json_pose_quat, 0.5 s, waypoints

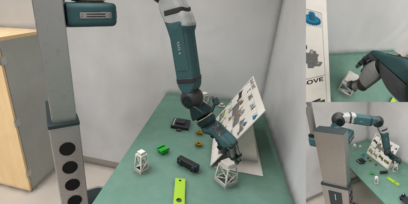R 395 -502 874, 37 3 -93, 8 -100 0, 32, tips 15 14 124, 15 79 125, 6 43 74. Base. Camera -127 -1017 1355, 38 84 -39, 91 -41 2
{"arm": {"position": [0.395, -0.502, 0.874], "rotation": [0.007, -0.981, -0.039, -0.189], "gripper": 0.032, "thumb": [0.015, 0.014, 0.124], "index": [0.015, 0.079, 0.125], "middle": [0.006, 0.043, 0.074]}, "base": [0.000, 0.000, 0.000]}

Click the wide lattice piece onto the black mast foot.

{"arm": {"position": [0.397, -0.500, 0.847], "rotation": [0.008, -0.981, -0.041, -0.191], "middle": [0.006, 0.043, 0.075]}, "base": [0.000, 0.000, 0.001]}
